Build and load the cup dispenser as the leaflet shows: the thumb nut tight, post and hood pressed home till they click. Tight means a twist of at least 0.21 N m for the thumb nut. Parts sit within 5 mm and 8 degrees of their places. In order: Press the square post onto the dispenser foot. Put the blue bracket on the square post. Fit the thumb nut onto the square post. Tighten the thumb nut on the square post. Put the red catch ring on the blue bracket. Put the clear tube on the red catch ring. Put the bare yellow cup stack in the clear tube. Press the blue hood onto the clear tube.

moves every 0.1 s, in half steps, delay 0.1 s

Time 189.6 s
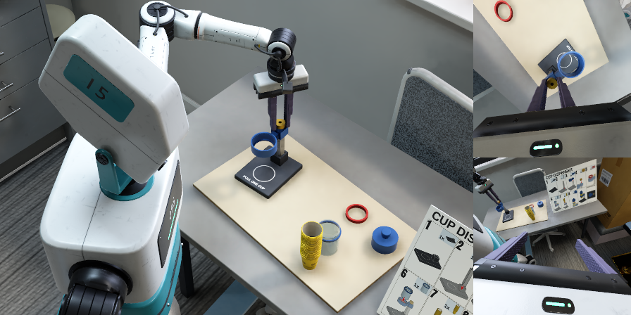C547 R480810417556562554546531417128e411835368 L520860614500600500400500503026e446784627

L498500500500606500500
L498500500500608500500
L500500500500608502500
L500500500500608500500e504506500
L500500500500608500500
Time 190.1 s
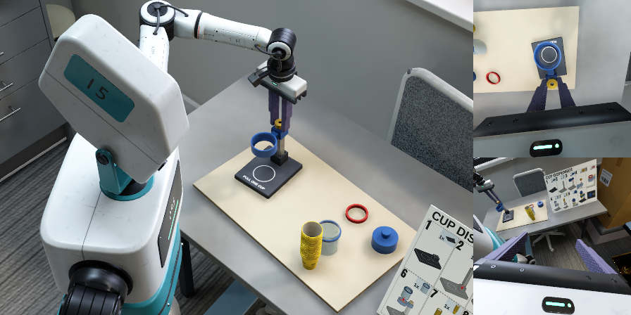C547 R480810417556562554546531417128e411835368 L520860614500600500443500582026e446784627

L500500500500604500500
L500500500500570500500
L500500500500526500500
hold
L500500500500500500500
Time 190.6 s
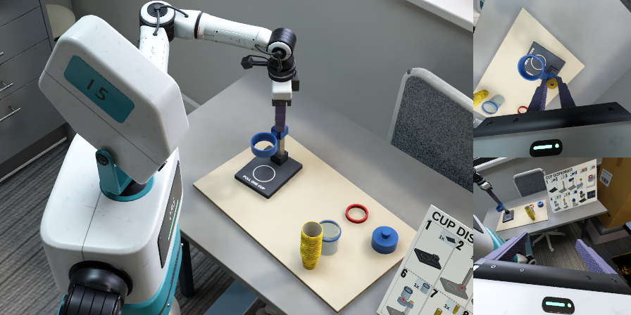C547 R480810417556562554546531417128e411835368 L520860614500600500501500600026e446784627

L500500500500500500515
L500500500500500500511
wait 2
L500500500500498500500
L500500500500464500500
L500500500500420500500
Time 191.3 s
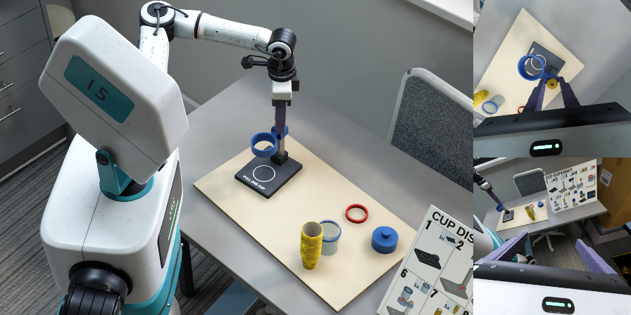C547 R480810417556562554546531417128e411835368 L520860614500600500497500600037e446784627

L500500500500398500500e500508502
L500500500500394500500
L500500500500392500500
L498500500500392502500
L500498500500394500500
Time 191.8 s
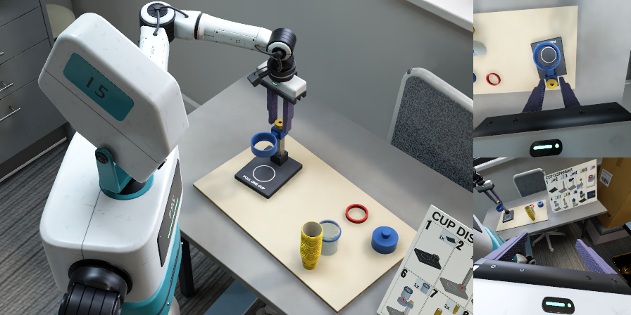C547 R480810417556562554546531417128e411835369 L520860614499600500410500544037e446785627

L500500500500394500500
L500500500500392500500
L502500500500392500500
L500500500500394500500
L500500500500394500500
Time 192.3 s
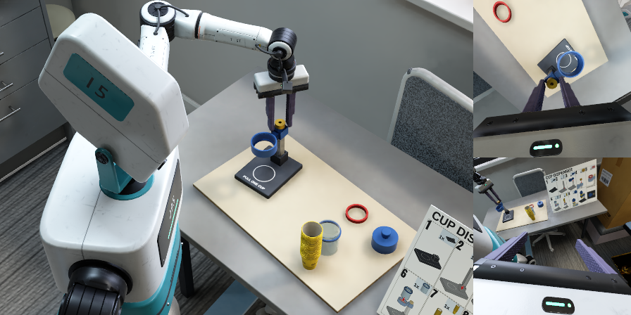C547 R481810417556562554546531417128e411835369 L520860614499600500416499446037e446784627

L500500500500392500500e498504500
L500500500500392500500
L500500498502394500500
L500500500502394500500
L500500500500394500500
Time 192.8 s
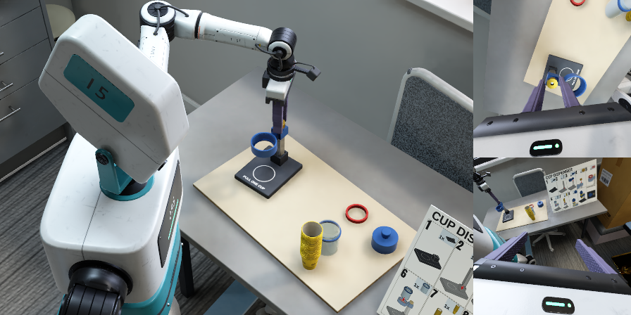C547 R480810417556563554546531417128e411835368 L520860614499600500492500400037e446784627

L500500500500392500500
L500500500500392500500
L500500500500394500500e500502500
L500500500500394500500
L500500500502392500500
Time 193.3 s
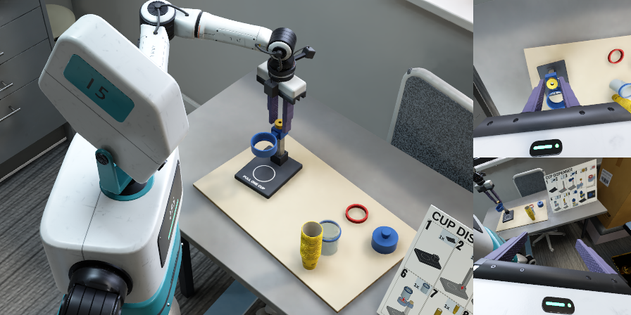C547 R480810417556562554546531417128e411835368 L520860614500600499581500442037e446783627

L500500500502392500500
L500500500500394500500e502502500
L500500500500394500500
L500500500500392500500
L500500500500392500500
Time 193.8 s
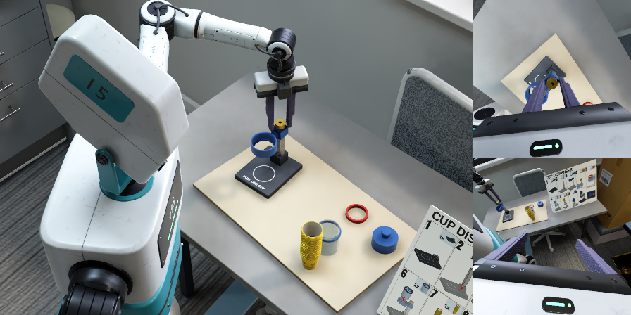C547 R480810417556562554546531417128e411835368 L520860614500600500592500540037e446783627

L500500500500396500500
L500500500500430500500e502504500
L500500500500474500500
hold
hold
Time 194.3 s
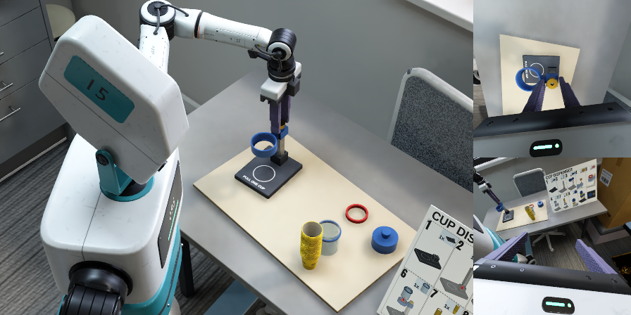C547 R480810417556562554546531417128e411835368 L520860614500600500551500586037e446783627

L500500500500500500463
hold
hold
hold
L498500500500504500500
L498500500500534500500
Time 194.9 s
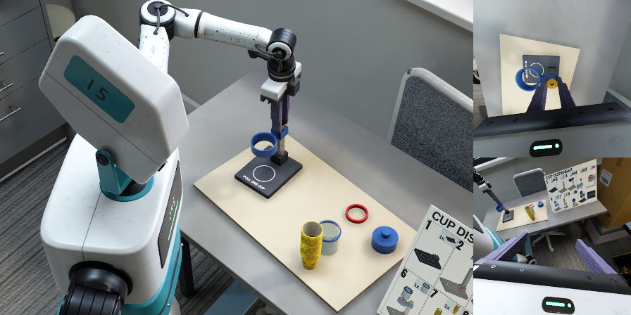C547 R481810417556562554546531417128e411835368 L520860614500600500552500585026e446783627

L500500500500574500500
L500500500500596500500
L500500500500600500500
L500500500500600500500
L500500500500600500500e498510502
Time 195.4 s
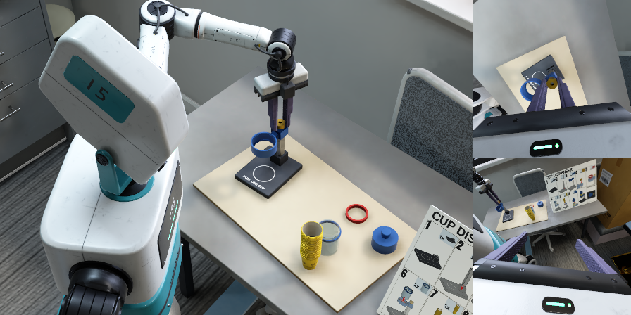C547 R480810417556562554546531417128e411835368 L520860614500600500598500517026e446783627

L500500500500600500500
L500500500500600500500
L500500500500600500500
L500500500500600500500
L500500500500600500500
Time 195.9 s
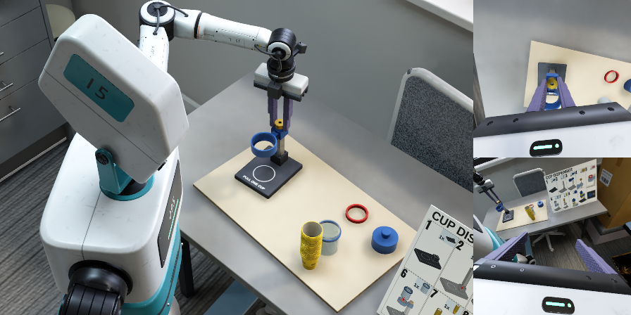C547 R480810417556562554546531417128e411835368 L520860614500600500577500436026e446784627

L500500500500600500500
L500500500500600500500
L500500500500600500500
L500500500500600500500
L500500500500600500500e502506500
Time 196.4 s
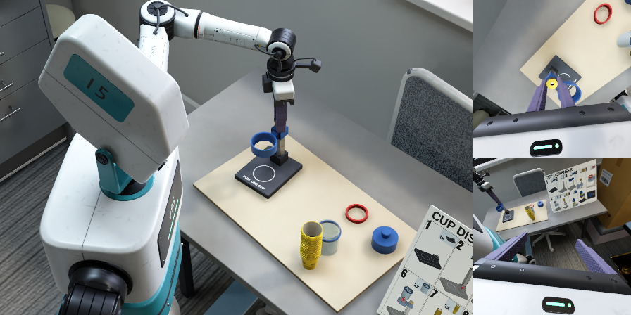C547 R480810417556562554546531417128e411835368 L520860614500600500483500402026e446783627

L500500500500600500500
L500500500500600500500
L500500500500602500500
L500500500500602500500
L500500500500600500500
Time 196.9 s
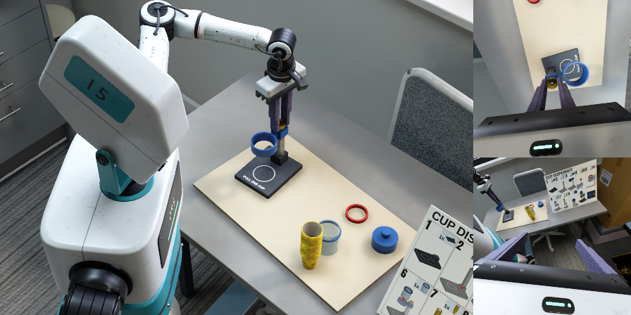C547 R480810417556562554546531417128e411835368 L520860614500600500413500450026e446784627

L500500500500598500500
L500500500500584500500e498508502
L500500500500566500500
L500500500500556500500
L500500500500554500500
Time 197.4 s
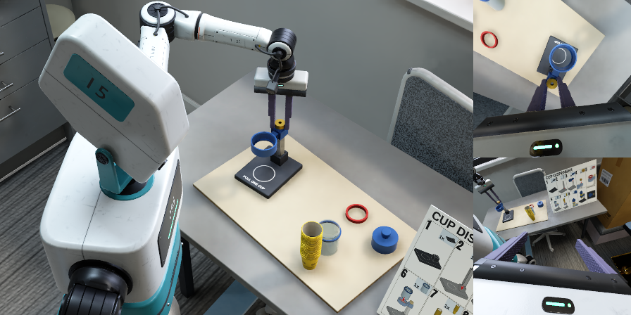C547 R480810417556562554546531417128e411835368 L520860614500600500405500531026e446785627

L500500500500556500500
L500500500500556500500
L500500500500556500500
L498500500500556500500
L498500500500556500500
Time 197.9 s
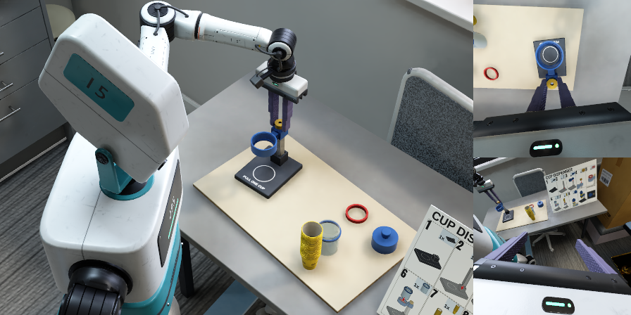C547 R481810417556562554546531417128e411835368 L520860614500600500429500570027e446784627

L500500500500554500500
L500500500500538500500
hold
hold
L500500500500514500500
